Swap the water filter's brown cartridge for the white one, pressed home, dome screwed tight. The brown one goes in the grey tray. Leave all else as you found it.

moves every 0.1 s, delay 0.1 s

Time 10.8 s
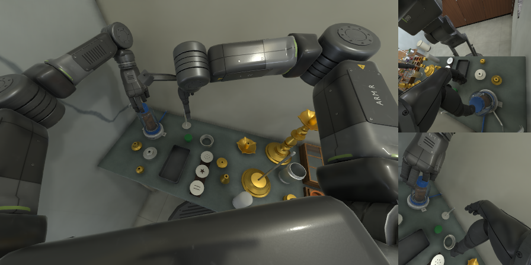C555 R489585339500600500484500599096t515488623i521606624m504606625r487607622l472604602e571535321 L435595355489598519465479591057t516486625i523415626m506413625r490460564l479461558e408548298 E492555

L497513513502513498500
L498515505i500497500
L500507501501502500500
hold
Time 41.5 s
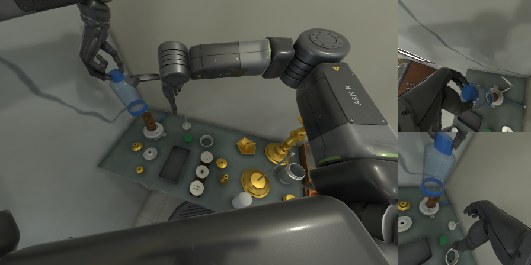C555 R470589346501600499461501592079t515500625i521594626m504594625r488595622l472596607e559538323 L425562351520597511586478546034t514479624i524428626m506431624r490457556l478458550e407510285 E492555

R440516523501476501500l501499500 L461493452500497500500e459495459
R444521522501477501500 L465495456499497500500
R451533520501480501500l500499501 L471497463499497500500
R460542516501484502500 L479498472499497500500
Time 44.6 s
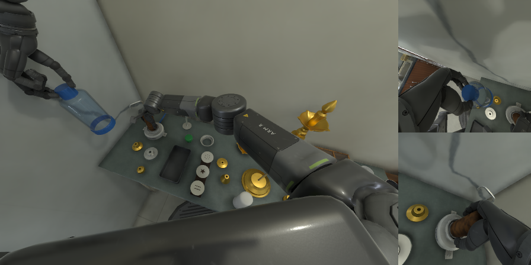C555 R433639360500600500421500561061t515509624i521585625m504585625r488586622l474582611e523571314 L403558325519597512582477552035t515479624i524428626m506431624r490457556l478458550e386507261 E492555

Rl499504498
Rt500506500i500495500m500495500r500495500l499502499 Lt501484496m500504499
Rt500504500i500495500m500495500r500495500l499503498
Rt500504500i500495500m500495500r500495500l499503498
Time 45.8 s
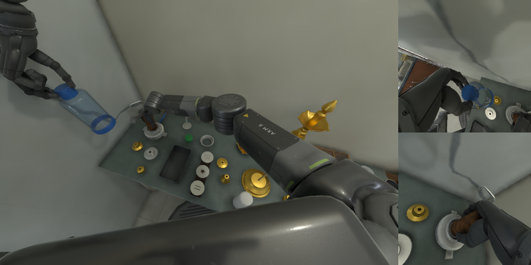C555 R433639360500600500421500561037t516523624i522574625m504577625r488571622l472588610e523571314 L403558325519597512582477552034t514479624i524428626m506431625r490457556l478458550e386507261 E492555

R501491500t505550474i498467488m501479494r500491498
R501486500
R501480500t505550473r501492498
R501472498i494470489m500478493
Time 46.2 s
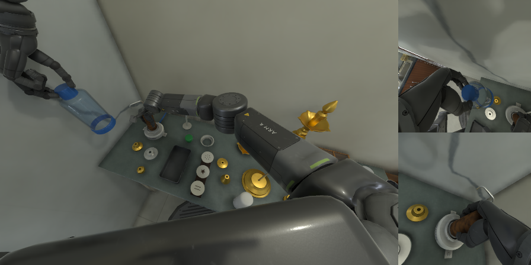C555 R434638360500600500421501561036t516523624i526571625m505577626r487567621l472587610e524571314 L403558325519597512582477552034t514479624i524428626m506431625r490457556l478458550e386507260 E492555

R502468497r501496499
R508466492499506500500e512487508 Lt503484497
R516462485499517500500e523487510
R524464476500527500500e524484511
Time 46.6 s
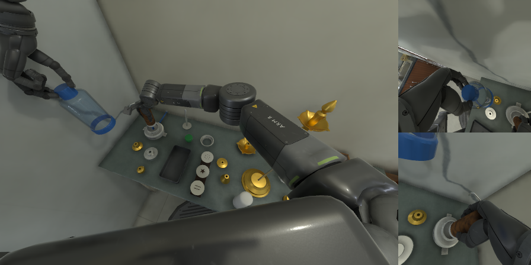C555 R435624359500600499425500566036t516523624i522573626m503577626r487567621l472587610e527565318 L403558325519597512582477552034t515479624i524428626m506431625r490457556l478458550e386507261 E492555

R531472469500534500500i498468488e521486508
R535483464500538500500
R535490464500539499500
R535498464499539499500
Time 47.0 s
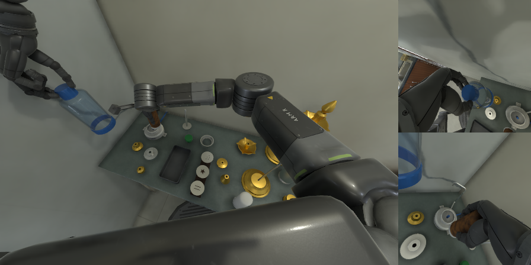C555 R447615346499600500465499594036t516523624i527571625m504577626r487567622l472587610e536560322 L403558325519597512582477552035t515479624i524428626m506431625r490457556l478458550e385507261 E492555

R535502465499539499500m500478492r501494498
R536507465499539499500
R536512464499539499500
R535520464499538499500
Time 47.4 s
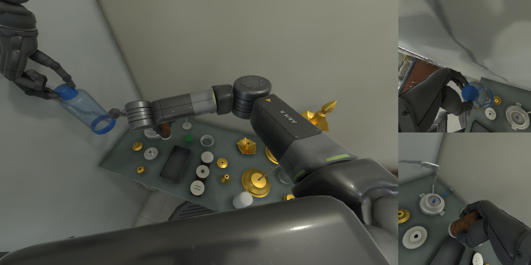C555 R462616332499600500520500598036t516523624i527571625m504577626r487567621l472587610e536562321 L403559325519597512582477552035t515479624i524428626m506431625r490457556l478458550e386508261 E492555

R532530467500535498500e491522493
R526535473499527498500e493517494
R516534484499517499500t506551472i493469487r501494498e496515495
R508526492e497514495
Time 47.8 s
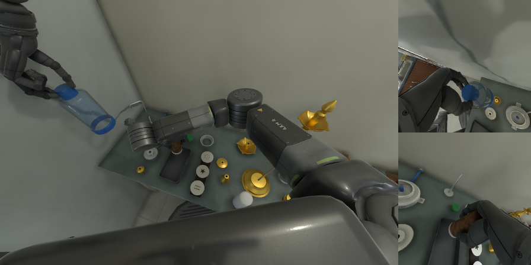C555 R473628321499600500560500580035t516523624i528570625m504577626r487567621l472587610e534570319 L403558325519597512582477552035t515479624i524428626m506431625r490457556l478458550e385508261 E492555

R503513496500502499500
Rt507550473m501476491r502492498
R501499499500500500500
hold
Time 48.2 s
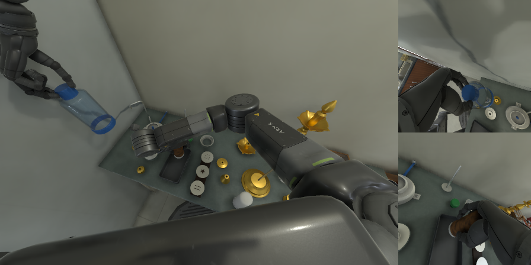C555 R474634320500600500563500577031t516524624i534563623m504577626r487568621l472587610e533574318 L403558325519597512582477552035t515479624i524428626m506431625r490457556l478458550e386508261 E492555

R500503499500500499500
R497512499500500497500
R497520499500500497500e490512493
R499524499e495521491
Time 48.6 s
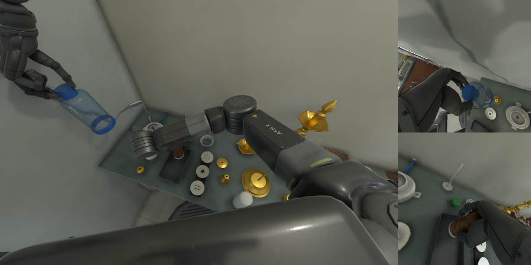C555 R473637320503600500563498577031t516524624i534563623m504577626r488567621l472587610e532575317 L403558325519597512582477552035t515479624i524428626m506431625r490457556l478458550e385508261 E492555

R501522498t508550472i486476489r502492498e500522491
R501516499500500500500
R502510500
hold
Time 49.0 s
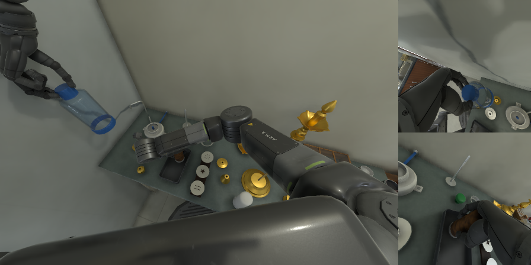C555 R473646320504600500563498577032t519524624i531566624m503577626r487567621l472587610e531582314 L403558325519597512582477552035t515479624i524428626m506431625r490457556l478458550e386507261 E492555

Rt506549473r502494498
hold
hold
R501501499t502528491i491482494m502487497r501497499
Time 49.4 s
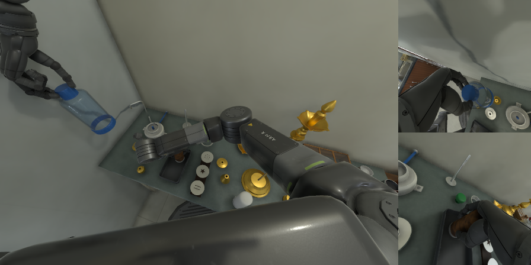C555 R473646320504600500563498577032t519525624i531566624m503577626r487567621l472587610e531582314 L403558326519597512582477552035t515479624i524428626m506431625r490457556l478458550e385508262 E492555

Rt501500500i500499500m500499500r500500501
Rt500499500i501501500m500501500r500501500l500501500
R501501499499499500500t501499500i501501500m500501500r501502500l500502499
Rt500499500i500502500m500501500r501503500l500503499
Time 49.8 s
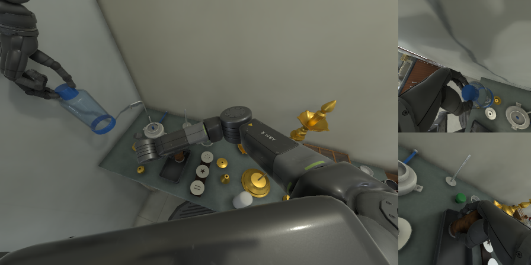C555 R473646320504600500563498577037t519522624i532568625m503579626r486568621l472588610e531582314 L403558326519597512582477552035t515479624i524428626m506431625r490457556l478458550e385508262 E492555

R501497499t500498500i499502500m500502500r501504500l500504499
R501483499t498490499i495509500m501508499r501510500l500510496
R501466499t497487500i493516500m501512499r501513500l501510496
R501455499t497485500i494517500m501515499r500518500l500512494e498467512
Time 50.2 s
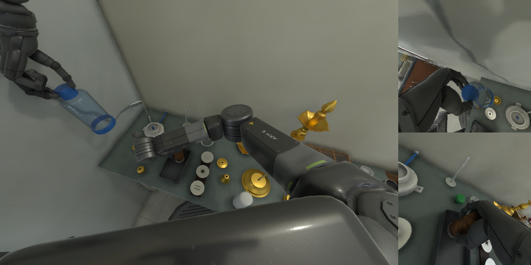C555 R473642320504600499563498578049t518516624i529575625m503585626r488576622l472594607e531581314 L403558325519597512582477552035t515479624i524428626m506431625r490457556l478458550e386508261 E492555

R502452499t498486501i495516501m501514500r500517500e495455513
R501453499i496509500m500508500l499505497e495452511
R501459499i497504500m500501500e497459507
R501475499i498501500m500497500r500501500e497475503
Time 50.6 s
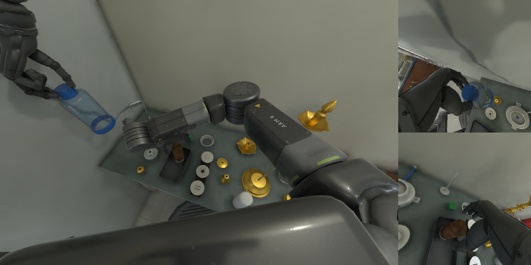C555 R473623320503600500563498578082t515500625i523593625m504600625r488595622l472601604e530565319 L403558325519597512582477552035t515479624i524428626m506431625r490457556l478458550e386507261 E492555

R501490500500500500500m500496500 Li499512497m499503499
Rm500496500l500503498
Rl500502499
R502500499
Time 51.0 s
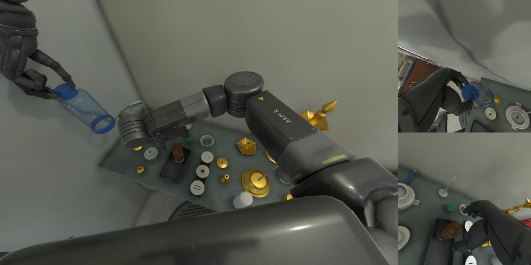C555 R473619320503600499562498578081t515499625i521594626m504595625r488595622l473601604e530558320 L403558325519597512582477552034t515479624i525428626m505431625r490457556l478458550e386507261 E492555

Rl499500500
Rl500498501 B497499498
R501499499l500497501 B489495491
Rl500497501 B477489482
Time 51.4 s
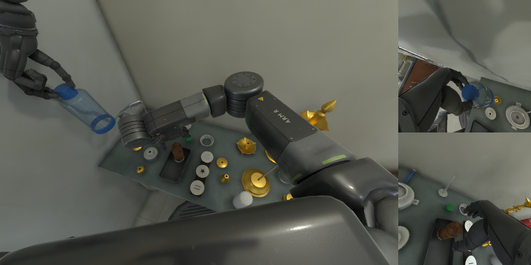C555 R474619320504600499562498578080t515499625i521594626m504595625r488595622l472601604e530559320 L403559325519597512582477552034t515479624i525428626m505431625r490457556l478458550e386507261 E492555

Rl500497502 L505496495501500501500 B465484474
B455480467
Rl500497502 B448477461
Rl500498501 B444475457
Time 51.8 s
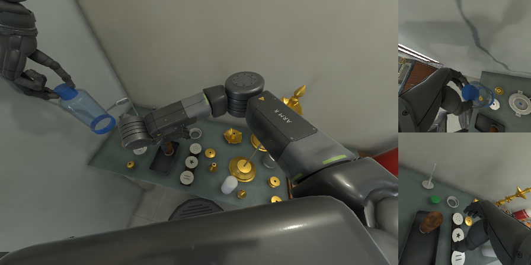C555 R474619319504600499563498578080t515499625i521594626m504595625r488595622l472597606e528558322 L404558324519597512582478552034t515479624i525428626m505431624r490457556l478458550e384507260 E492555

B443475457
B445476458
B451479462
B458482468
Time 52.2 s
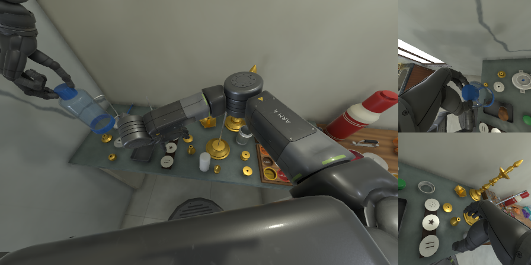C555 R473619320503600500562498578080t515499625i521594626m504595625r488595622l472596607e526559323 L403558325519597512582478552034t515479624i525428626m505431624r490457556l478458550e382508262 E492555

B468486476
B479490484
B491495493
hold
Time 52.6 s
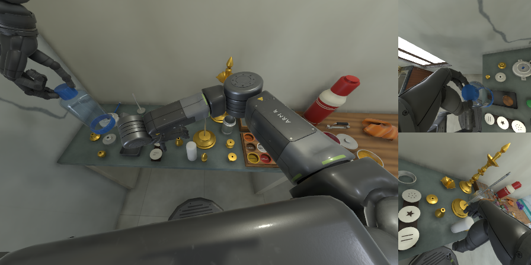C554 R473619320503600500562498578080t515499625i521594626m504595625r488595622l472596607e528559322 L403558326518597513582478552034t515479624i525428626m505431624r490457556l478458550e384508263 E492555

hold
hold
hold
hold
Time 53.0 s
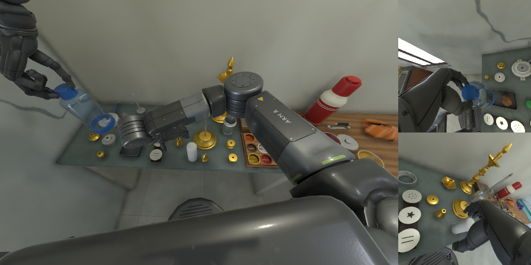C555 R473619320504600499562498578080t515499625i521594626m504595625r488595622l472596607e530559319 L403559325519597512582478552034t515479624i525428626m505431624r490457556l478458550e386508260 E492555

hold
hold
Li497513497m501502500
hold
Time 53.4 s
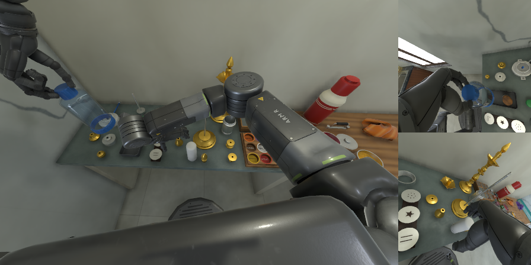C555 R473619320503600500563498578080t515499625i521594626m504595625r488595622l472596607e530559320 L403558325519597512582478552034t515479624i525428626m505431624r490457556l478458550e385507261 E492555

hold
R513497500500491501500
R526495501500482502500e532482510
R537496503500474502500e546465512
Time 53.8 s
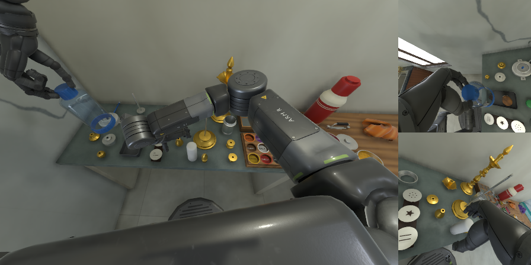C555 R477619320503600500556499583080t515499625i521594626m504594625r488595622l472596607e533558321 L403558325519597512582478552034t515479624i524428626m506431625r490457556l478458550e386507261 E492555

R539499503500473502500e549467508
R531507502500478502500
R518513500499487501500
R507510499499494500500
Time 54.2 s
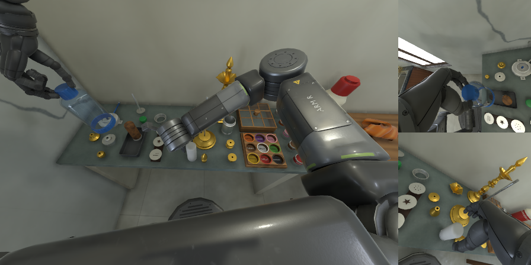C555 R489620322500600500525500597080t515499625i521594626m504594625r488595622l472596607e550547325 L403558325519597512582478552034t515479624i524428626m506431625r490457556l478458550e385507261 E492555

R502503499
hold
hold
R501513500501500500500t500502500i500498500m500497500r500497500l500498501
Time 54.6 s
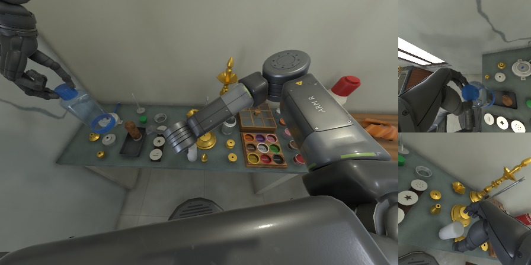C555 R490622322500600499522500598080t515499625i521594626m504594625r488595622l472596607e554548325 L403559325519597512582478552034t515479624i524428626m506431625r490457556l478458550e385508261 E492555

R501528500t500507500i500493500m500495500r500495500l500496502
R500539499t500509500i500496500m500495500r500495500l500496502
R500542500t500504500i500496500m500495500r500495500l500496501
R501541499t500503500i500496500m500495500r500495500l501496501
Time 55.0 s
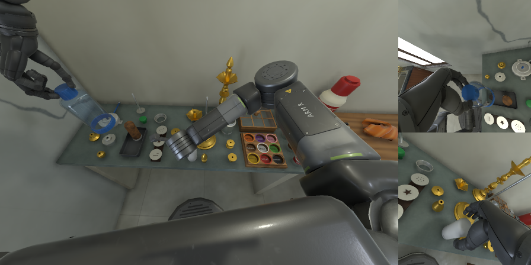C555 R490635322500600500522500598068t515506625i521589626m504589625r488590622l472591608e551554325 L403558325519597512582478552034t515479624i524428626m506431625r490457556l478458550e385508261 E492555

R502535499t500502500l500497500
R501521499t500513500i500494500m500497500
Rt499500500i500499500m500499500l499504499
Rt500509499i500494499m500497499l499503499 Lt501485497
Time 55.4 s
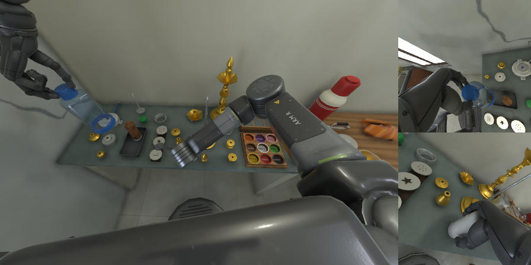C555 R490647322500600500522500598056t515513625i521583626m504585625r488586622l473584611e549563323 L403558325519597512582478552034t515479624i524428626m506431625r490457556l478458550e385508261 E492555

Rt500495500i500502500m500501500l499503499
Rt500500499i500498500m500498500r500497500l500502499
Rt500504500i500495500m500495500r500495500l500501499
Rt500504500i500495500m500495500r500495500l499501499
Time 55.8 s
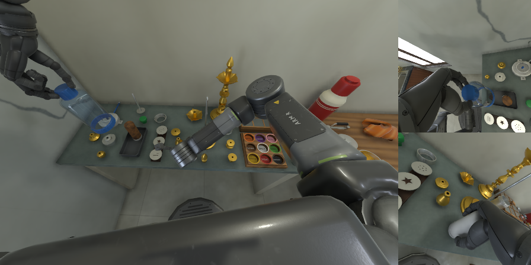C555 R490647322500600500522500598055t515513624i521582625m504583625r488584622l473584611e549563323 L403558325519597512582478552034t514479624i524428626m506431625r490457556l478458550e385508261 E492555

Rt500504500i500495500m500495500r500495500l499502499
Rt500504500i500495500m500495500r500495500l499503498
Ri500495500m500495500r500495500l499504498
Rt500499500i500495500m500495500r500495500l499508498
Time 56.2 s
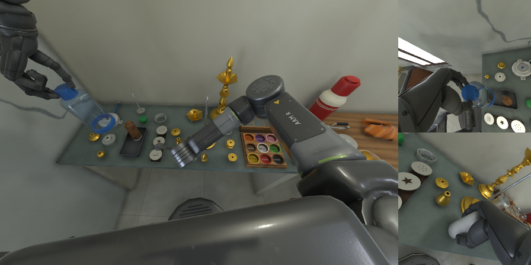C555 R490647322500600500522500598043t515518624i521575625m504576625r488577622l473582611e549563323 L403558325519597512582478552034t514479624i524428626m506431625r490457556l478458550e385508261 E492555

Rt500507499m500499500r500494500
Rt502523495i499490498m500496499
Rt503538488i499484495m500493497l500501500
R502497499t504538487i499481495m500490497
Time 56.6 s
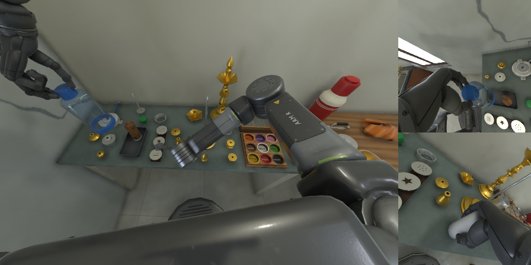C555 R490647322500600500522500598040t515520624i521573626m504576625r488571622l472590609e549563323 L403558325519597512582478552034t514479624i524428626m506431625r490457556l478458550e385508261 E492555

R502484500t503537486i499477493m501486496r500498500l500499500
R501467500t503535487i499476493m501484496r500497500l500499500
R499455502r500494498l500499500
R496451507m501485496l500498500
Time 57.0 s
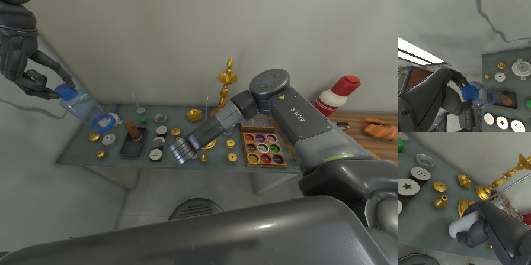C555 R490639322500600500522500598038t516522624i521574625m504576625r488570622l472588609e550559324 L403558325519597512582478552034t514479624i524428626m506431625r490457556l478458550e385508261 E492555

R488454519
R480460530500499500500
R474468539t502536486r500498500l500499500
R472474542500498500500
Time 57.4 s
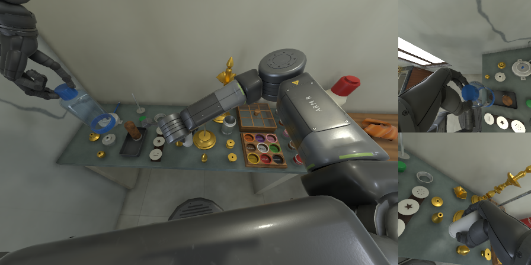C555 R483621332500600500522500598038t516522624i521574625m504576625r487568621l472586609e551547325 L403558325519597512582478552034t514479624i524428626m506431625r490457556l478458550e385508261 E492555

R475480537 Lt503485497m500503499
R481485529r501496499l500499500
R490491516501499501500
hold
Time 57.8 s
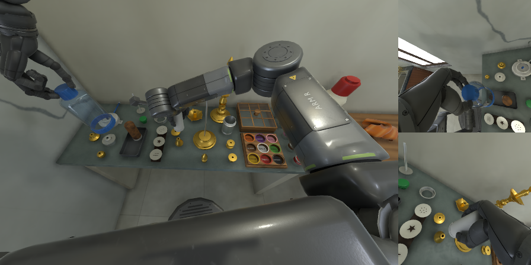C555 R473614346501600500520500598038t516522624i521574625m504576625r488568621l472585609e545543324 L403559325519597512582478552034t515479624i524428626m506431625r490457556l478458550e386508261 E492555

hold
R502499499t501536487l500499500
hold
hold
hold
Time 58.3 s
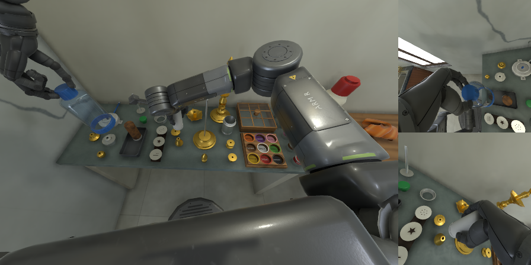C555 R473613346500600500519500598038t516522624i521574625m504576625r488568621l472583609e545543324 L403558325519597512582478552034t515479624i524428626m506431625r490457556l478458550e385507261 E492555

R501500499
hold
hold
hold
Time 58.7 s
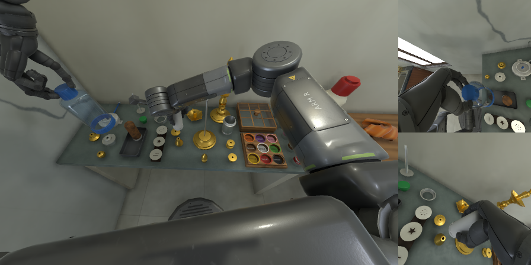C555 R473614346500600500519500598038t516522624i521574625m504576625r488568621l472583609e545543324 L403558325519597512582478552034t515479624i524428626m506431625r490457556l478458550e385508261 E492555

B503501502
B510505508
B521510517
B532516525
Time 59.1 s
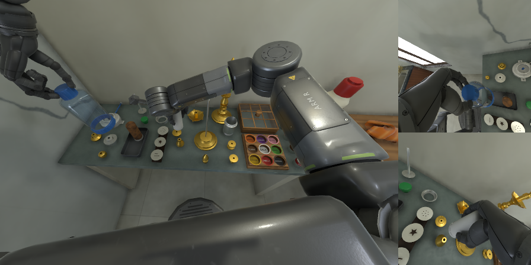C554 R472613347500600501519499598038t516522624i521574625m504576625r488568621l472583609e545543324 L403558326518597513582478552034t515479624i524428626m506431625r490457556l478458550e385508262 E492555

Rt500536487l500499500 B541521532
B547524537
B551526540
B553528542
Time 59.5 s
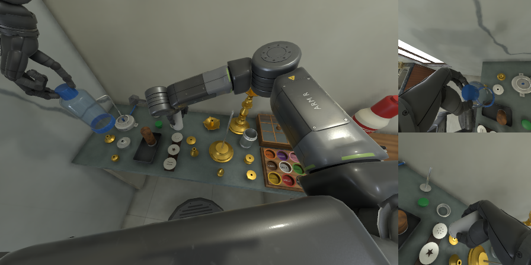C555 R473614347500600500519500598038t515522624i521573625m504576625r488568621l472582609e547543320 L403559326519597512582478552034t515479624i524428626m506431625r490457556l478458550e387508260 E492555

B552528542
B548525539
B543522534
B535518528
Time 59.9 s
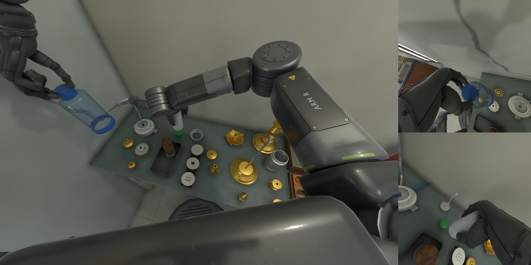C555 R473614346500600500519500598038t515522624i521573625m504576625r488568621l472582609e548543320 L403559325519597512582478552034t515479624i524428626m506431625r490457556l478458550e388508259 E492555

B525513520
B515507512
hold
hold
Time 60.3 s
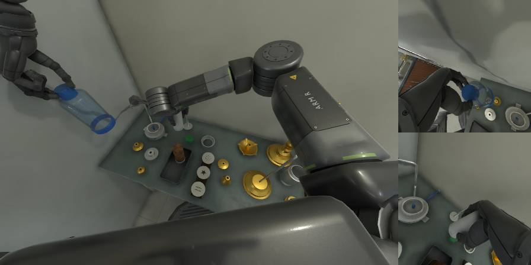C555 R474614345500600500519500598038t515522624i521573625m504576625r488568621l472582609e547543322 L404559324519597512582478552034t515479624i524428626m506431625r490457556l478458550e387507259 E492555

hold
Lt501485497
hold
hold
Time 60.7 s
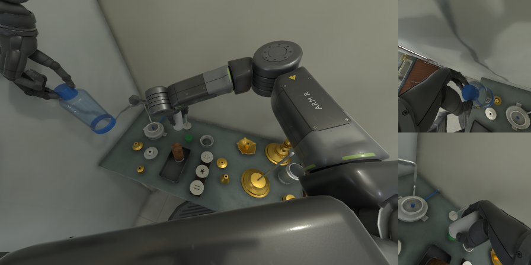C555 R473613347500600501519499598038t515522624i521573625m504576625r488568621l472582609e544543324 L403558325519597512582478552034t515479624i524428626m506431625r490457556l478458550e385507262 E492555

hold
hold
hold
R489498503500490500500 L502498498
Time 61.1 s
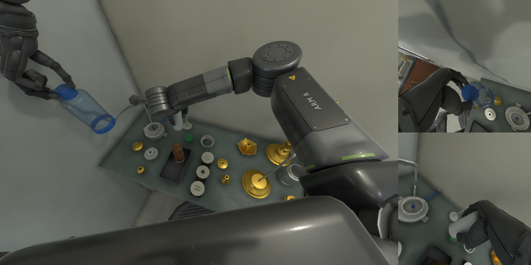C555 R473614346500600500519500598038t515522624i521573625m504576625r488568621l472582609e545543323 L403559325519597512582478552034t514479624i524428626m506431625r490457556l478458550e386507261 E492555

R474500509500480500500
R460501515500470500500
R453501517500464500500
R449502519500461501500
